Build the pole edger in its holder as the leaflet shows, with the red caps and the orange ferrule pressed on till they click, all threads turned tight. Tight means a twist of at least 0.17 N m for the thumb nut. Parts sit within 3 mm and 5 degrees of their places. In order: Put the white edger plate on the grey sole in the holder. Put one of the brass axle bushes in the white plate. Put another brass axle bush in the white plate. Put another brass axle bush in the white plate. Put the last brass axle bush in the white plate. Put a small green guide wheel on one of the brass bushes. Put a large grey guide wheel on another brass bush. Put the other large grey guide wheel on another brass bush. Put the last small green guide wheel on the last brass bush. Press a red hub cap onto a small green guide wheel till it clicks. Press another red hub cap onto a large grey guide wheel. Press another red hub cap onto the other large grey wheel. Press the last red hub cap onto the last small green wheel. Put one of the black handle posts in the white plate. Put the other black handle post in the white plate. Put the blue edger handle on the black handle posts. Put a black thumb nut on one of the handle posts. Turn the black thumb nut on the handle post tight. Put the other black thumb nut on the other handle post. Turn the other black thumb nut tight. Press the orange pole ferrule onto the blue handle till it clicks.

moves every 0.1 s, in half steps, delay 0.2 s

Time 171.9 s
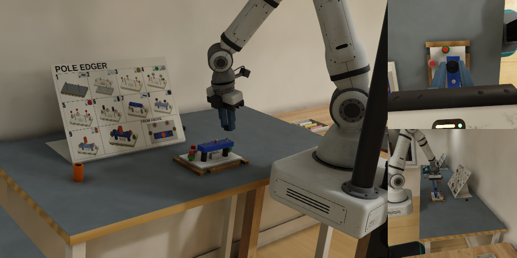C519 R538625624521596520568501427022e580495596

R500520500
R500514500
R500510500
R500508500
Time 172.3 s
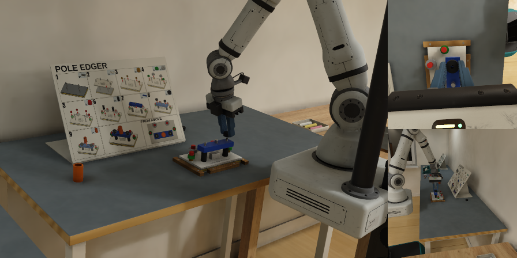C519 R538630624521596520568500426022e575497597

R500508500
R500508500
R500508500
hold
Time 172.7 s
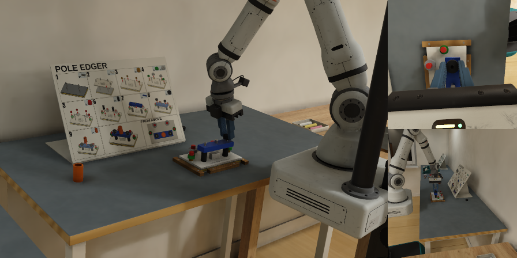C519 R538632624521596520568500426022e574498597

hold
R500502500
hold
R500502500500500500511
R500500500
